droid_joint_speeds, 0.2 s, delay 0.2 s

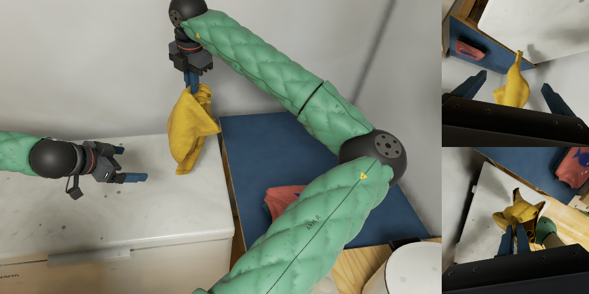R joints 95 51 -79 100 -84 104 -87, 790 -300 397, 0 0 -100, -68 -73 0, 7. L joints 94 31 -98 129 -136 52 -116, 633 -136 268, 47 -60 -64, 79 62 0, 110. Torso joints 746. Camera 49 -334 945, 69 -5 -73, -4 -100 3

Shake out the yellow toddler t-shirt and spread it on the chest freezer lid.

[0.00, 0.00, 0.00, 0.00, 0.00, 0.00, 0.00, 0.95, 0.00, 0.00, 0.00, 0.00, 0.00, 0.00, 0.00, 0.00, 0.000]
